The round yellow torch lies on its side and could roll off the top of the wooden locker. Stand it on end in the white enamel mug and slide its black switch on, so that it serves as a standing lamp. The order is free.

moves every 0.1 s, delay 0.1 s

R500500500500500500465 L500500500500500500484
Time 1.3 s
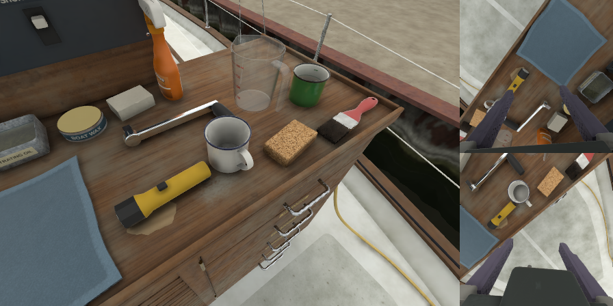C550 R511506291500600500599500483080e555460260 L440519283500600500402500518080e394467252

R504501504503498501500 L505502501502504499500
R511503510507495502500e518497495 L512505503505510497500
R516507514511493504500e526499493 L517511504507514495500
R516510515513492505500e529504491 L517515504508516494500
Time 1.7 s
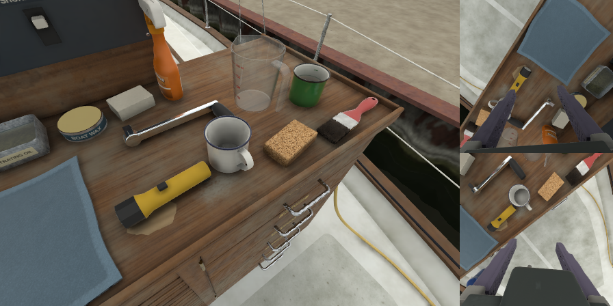C550 R513507293498600506599502487064e558460260 L442521283502600504403501526067e394467252

R513514513513491505500 L515520504509516495500
R512516512513490505500 L513523503509516495500
R511519512514490505500 L513528503509517494500
R511522512514490505500 L512531503509517494500
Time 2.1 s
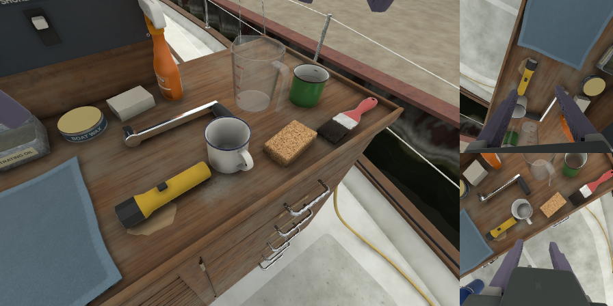C550 R518513298490597522599511500045e569464256 L448529285511598514411504546064e393470250

R510525511514491505500 L512535503509516494500
R509528510514491504500 L512540503509516495500
R509532510514491505500 L511546502508516495500
R509537510514490505500 L511550502508515495500
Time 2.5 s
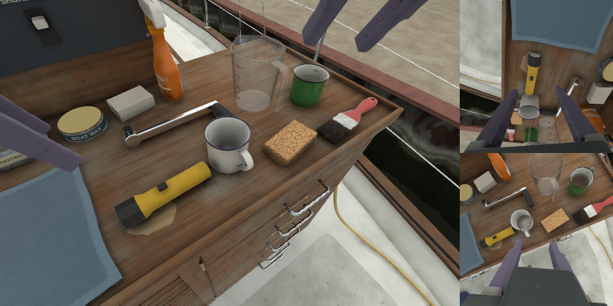C550 R522523303480590538598516515045e579472249 L453543286522595521424503565064e392473247

R509540509513491504500 L509551502507513495500
R507540507511493503500 L508549501506511496500
R505535506508494503500 L506542501505509497500
R505530505506496502500 L505535500504506498500
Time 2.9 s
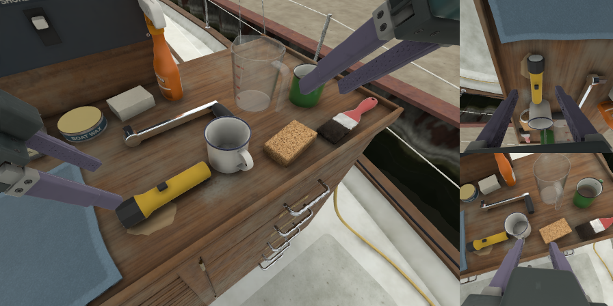C550 R525538306470582549594518528045e584481241 L456562287532592525436501577064e394481247

R503520503504498501500 L503523501502503499500
R502510501502499501500 L501512500
hold
L500500500
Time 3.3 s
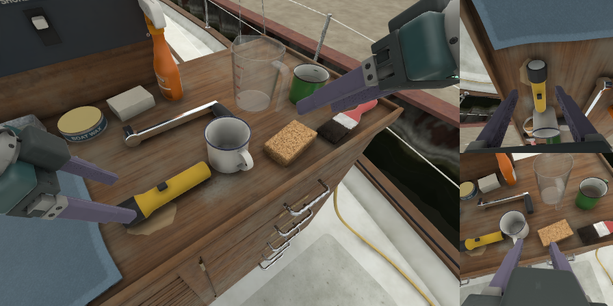C550 R526544307467579551593518532045e585486239 L457570287534591526439500580064e396486248

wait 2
L500502501
L499513502500501500500
L498526502
L498532502
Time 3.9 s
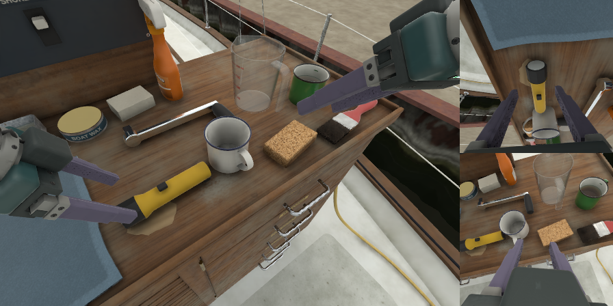C550 R526544307467579551593518532045e585486238 L457572287534591525440500580064e397487248

L499531501
L499525501501500500500
L499520500501500501460
L499512500500500501460
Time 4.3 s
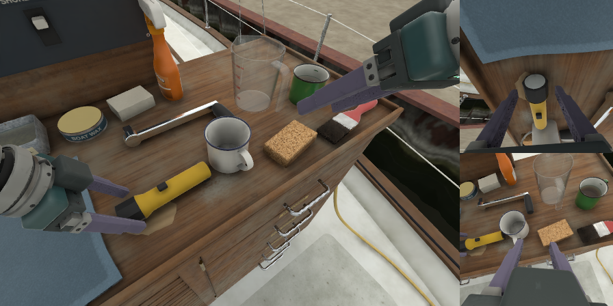C550 R526544307467579551593518532045e585486238 L457583288534591525440500580064e401493249

L500506500500500500460
hold
L500501500500500500460
L500500500500500500460
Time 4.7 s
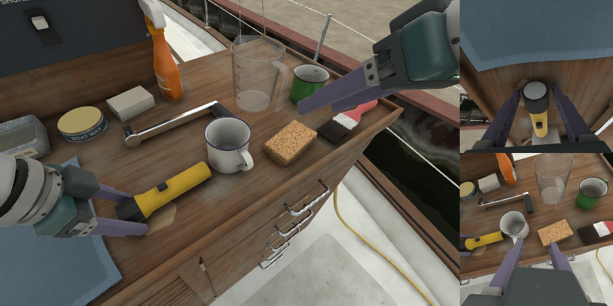C550 R526544307467579551593518532045e585486238 L456587288534591526440500580051e402495249

L500500500500500500460
L500500500500500500490
L500500500500500500490
L500500500500500500490
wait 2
L497490502502503502500
L493480505505506504500
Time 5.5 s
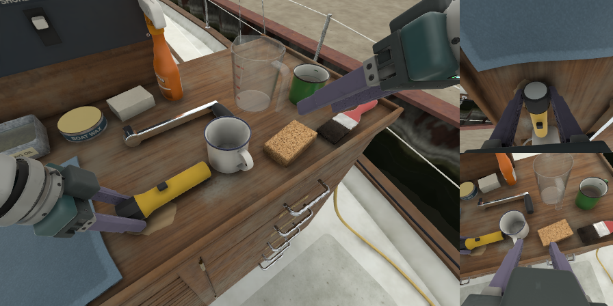C550 R526544307467579551593518532045e585486238 L456587288534591525440500580043e403495249

R499500500 L490473511508510507500e489482502
L489473514510513509500e491482503
L490475516511515510500
L491476517512516510500
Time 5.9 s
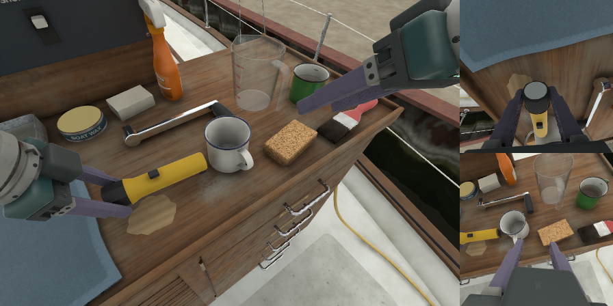C550 R526544307467579551593518532045e585485238 L453577292528591530453485587043e399489250

L492478517512516510500
L493478518512515510500
L495478518512515510500
L497478519511515509500
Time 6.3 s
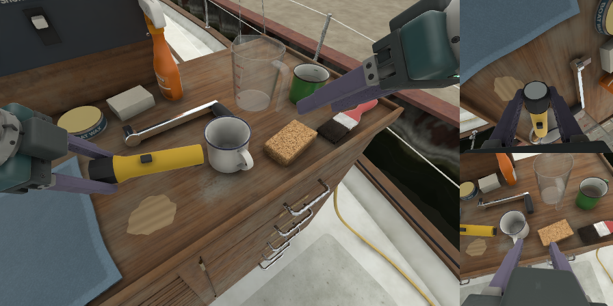C550 R526544307467579551593518532045e585485239 L449569298522589539475467591043e397484250

L498479519511515510500
L499479518512515510500
L501479517512515510500
L502479517512516510500
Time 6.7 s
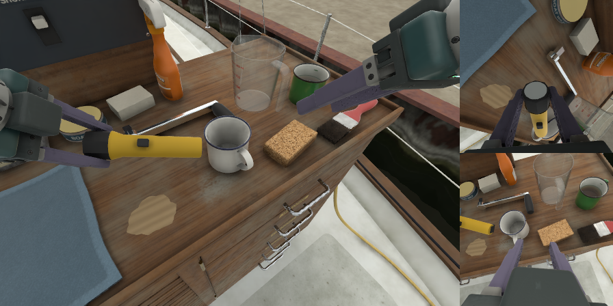C550 R526544307467579551593518532045e585486239 L449561305519586548499452587043e397482251

L504479517511516510500
L505479517511515510500
L507480516512515509500
L508480515512515509500
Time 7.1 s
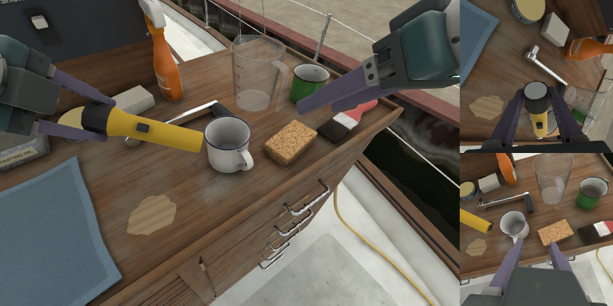C550 R526544307467579551593518532045e585486239 L450553311518581556524441577043e397480252

L509480514512516510500
L510480514511515510500
L512481513511515510500
L513481512511515510500
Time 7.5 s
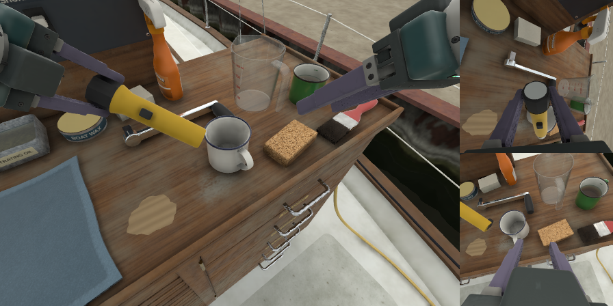C550 R526544307467579551593518532045e585486239 L454546317519574564547436560043e397479253

L515482511512516510500
L515482510512516510500
L516483509511515509500
L517483508511515509500
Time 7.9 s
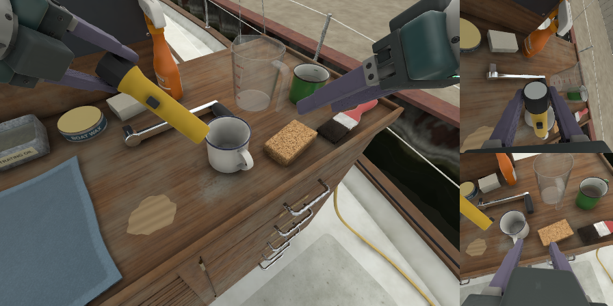C550 R526544307467579551593518532045e585486239 L459539321523567570567436539043e399478255

L518484506511515509500
R499500500501500500500 L519485505512515510500
R492502501506497502500 L520486504511515510500e506497508
R485504502511493504500 L521487503511516510500e506496508
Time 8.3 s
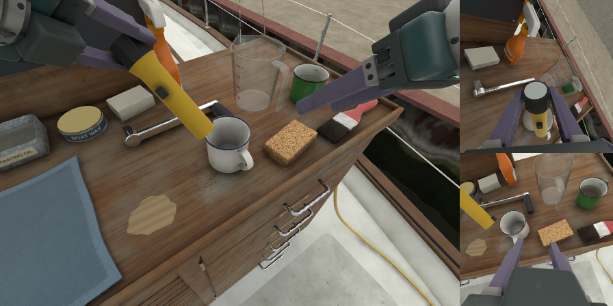C550 R525544307467579552593518533045e585486238 L466533323529560575580442515043e400478258

R481505503514490505500 L520488502511516510500
R481503503516489505500 L521490501511516510500
R483502503516489505500 L522491501511515510500
R484502503516489506500 L522492500511515510500
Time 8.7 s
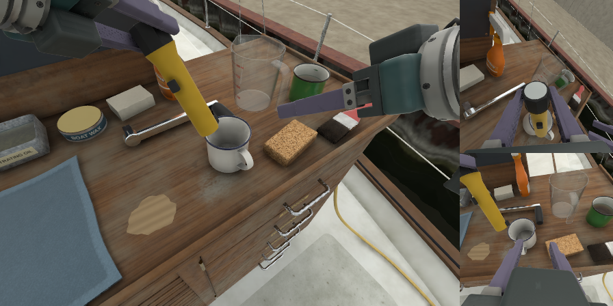C550 R518546308455566560587516547045e585490236 L474529324537554576588454489043e403477261

R485501504516489506500 L523493498512515510500
R485501504516489506500 L523495497511516510500
R486501504516489505500 L524497496511516510500
R486501504516490505500 L524498497511516510500
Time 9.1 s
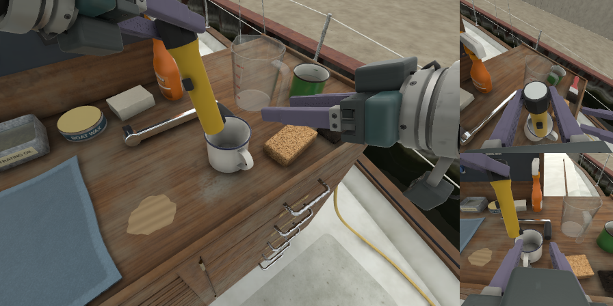C550 R513546309441548565577511562045e583496233 L483527323545548575589470465043e406477263

R486501505515490505500 L524501496511515510500
R484501506515490506500 L524503496511515510500
R483502508512491504500e482506513 L525505496511515510500
R483503509508494503500e481504515 L523507496510515509500
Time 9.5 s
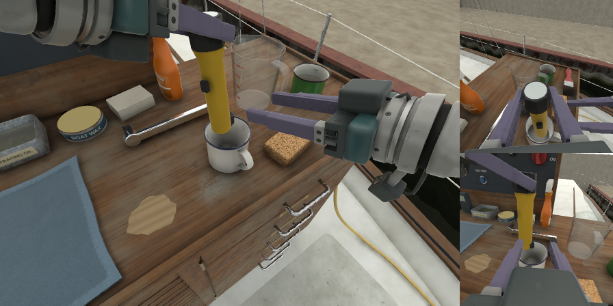C550 R507547311429530564568502574045e578500233 L492527322554544572583489445043e410478266

R489502508e487501511 L516505498507510506500
hold
L501500499
hold
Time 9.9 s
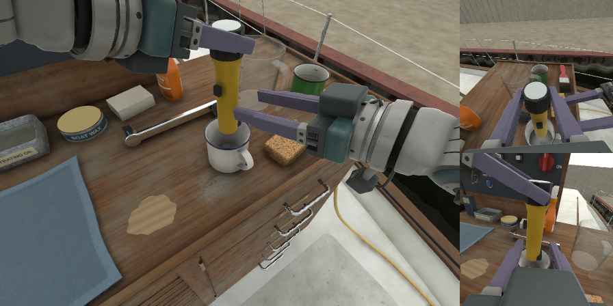C550 R503548313426526562565500576045e573501237 L498529321559542569576500435043e414480268

hold
R492503507
R483506513
R478507516
R480507515501500500490
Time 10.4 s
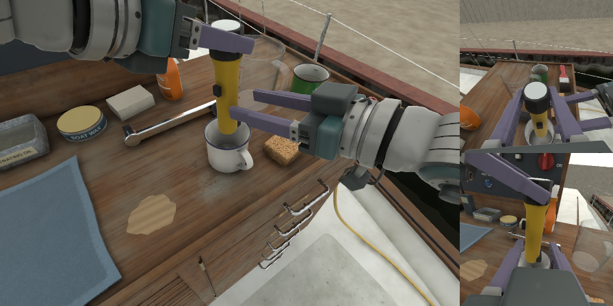C550 R500549316426526562565500576045e569502240 L498529321559542569576500435043e413479269

R484506514
R487505511
R493501507
R498498503 L501500500500500501500
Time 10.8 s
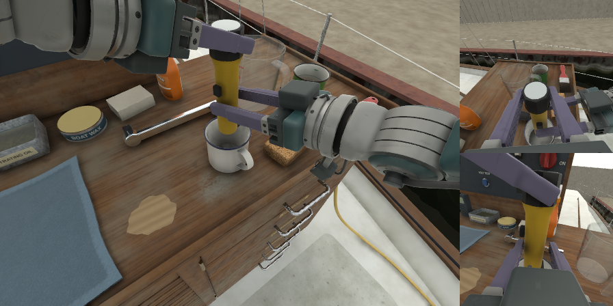C550 R493551321426525562564499576039e560503244 L498529321559542569576500435043e414479268

R500494502 L501500499
R500492501
R500490501
R501490500
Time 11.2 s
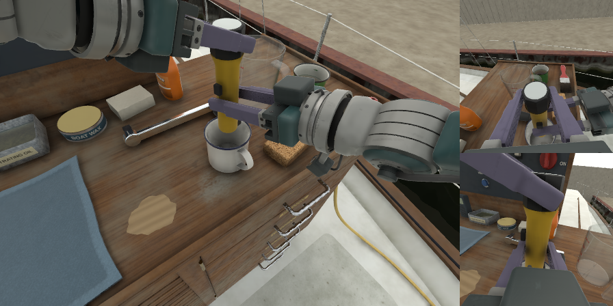C550 R493550321426526563565499576035e560503244 L498529321558542569576500435043e414479269

R501490501 L499500500500500500500
R500491501
R500490501500500501500
R501493500
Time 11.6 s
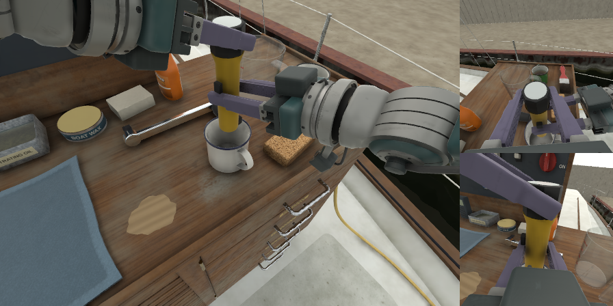C550 R493547321427526563565499576035e562501244 L498528322559542569576500435043e414479269

R501495500 L500502499
hold
hold
hold
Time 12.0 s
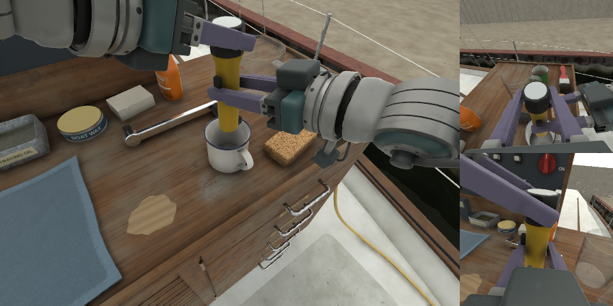C550 R493545321427526563565499576035e563501244 L498528321559542569576500435043e414479269

R500502501500500501517
R502506499
R510507492
R521505484
R533502476
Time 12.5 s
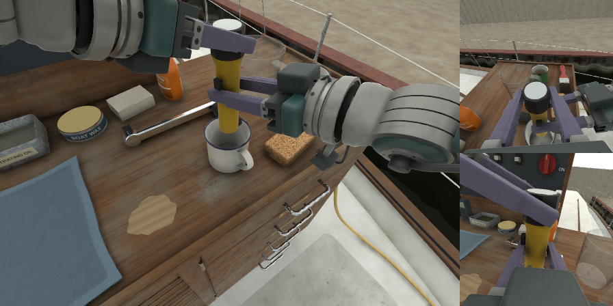C550 R493546321426525563565500576035e564502244 L498529321559542569576500435043e414480269

R540500471 L498502501
R544498469 L499511501
R544496470 L500522501
R545494472 L500532501
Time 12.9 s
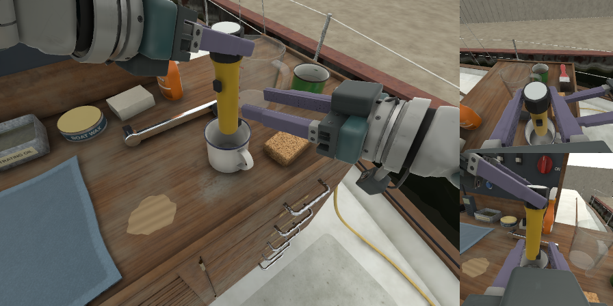C550 R507546311427526563565500576045e577500235 L498530321558542569576500435043e414480268

R543493475 L500536501
R538493480 L500534501
R531494484 L500528501
R519495490 L500522501
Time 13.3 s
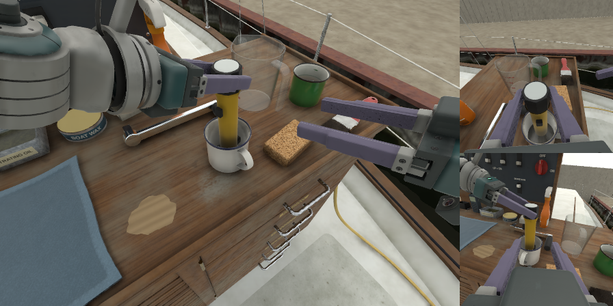C550 R524543301427526563565500576052e589494225 L498543322559542569576500435043e417489267

L500517501e507508499
L500510501
hold
hold
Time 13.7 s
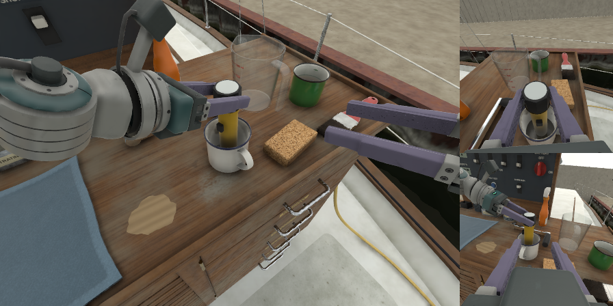C550 R529542299426526563565500576052e592491223 L498550322559542569576500435043e420493266

hold
hold
L499501500
L499502500
L499503500
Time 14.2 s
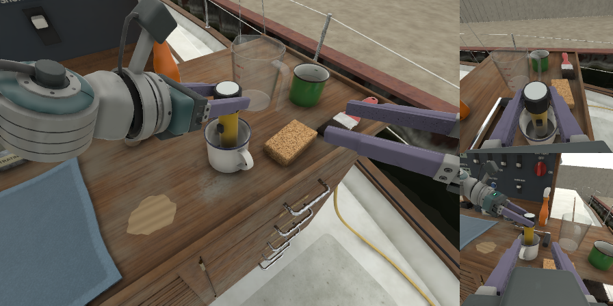C550 R529542299426526563565500576052e592491223 L498551322558542569576500435043e420493266

L500503501
L501504500
L500500500
hold
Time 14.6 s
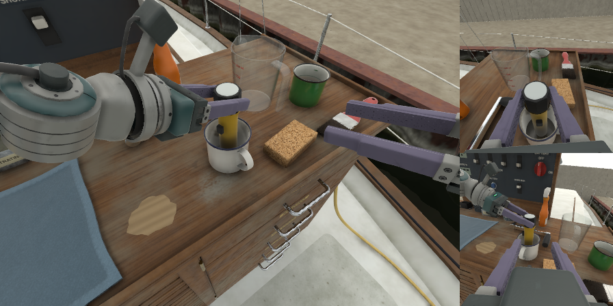C550 R529542299426526563565500576052e592491223 L498551322558542569576500435043e420494265

hold
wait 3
L500500500500500500521
hold
hold
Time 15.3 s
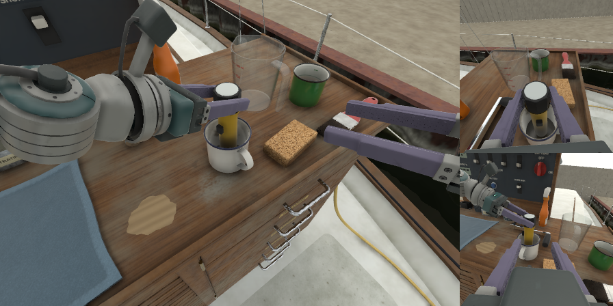C550 R529542299426526563565500576052e592491223 L498551322559542569576500435043e420494265

hold
hold
hold
L499500498
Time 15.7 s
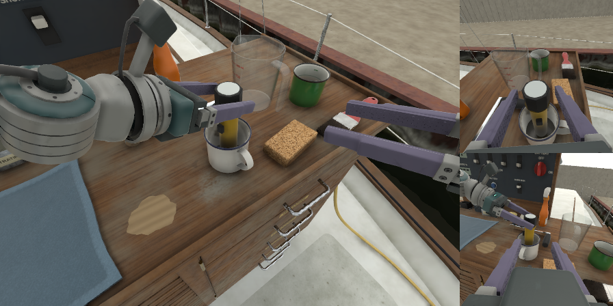C550 R529542299426526563565500576052e592491223 L498551322559542569576500435064e420494265

L494499492
L487497484
L479495477
L475492471
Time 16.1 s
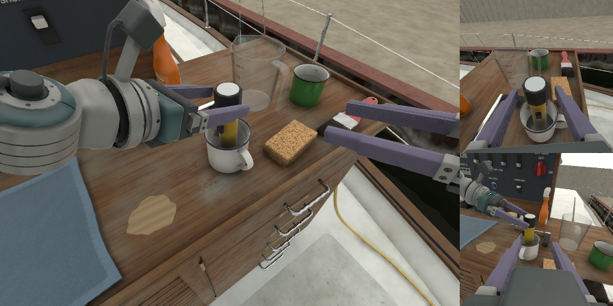C550 R529542299426526563565500576052e592491223 L495551318558542569576500435064e417493264

L473488468
L474484469
L477483473
L482485478500500500500
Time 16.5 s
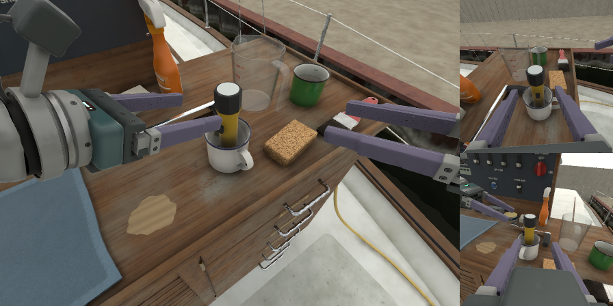C550 R529542299426526563565500576052e592491223 L485546307558542569576500436064e406490258

L490491488
L497496496
hold
hold
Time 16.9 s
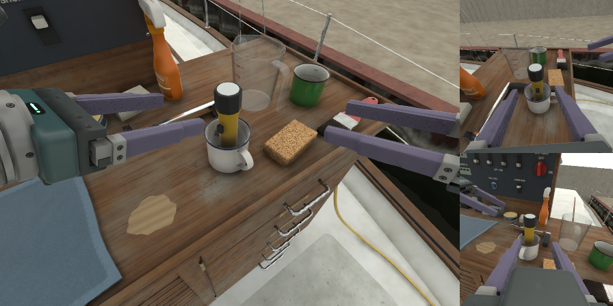C550 R529542299426526563565500576052e592491223 L481543302558542569576500436064e400486253

L500500500
hold
hold
hold
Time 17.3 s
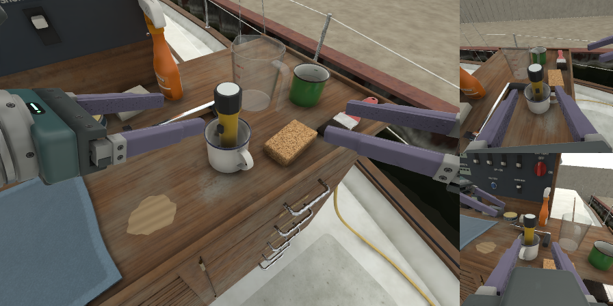C550 R529542299426526563565500576052e592491223 L481542302558542569576500435064e400486253

hold
hold
hold
hold
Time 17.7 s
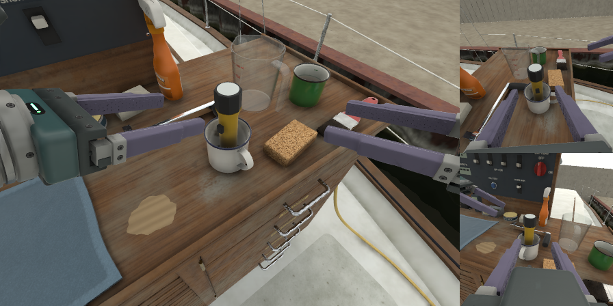C550 R529542299426526563565500576052e592491223 L481542302558542569576500435064e400486253

done
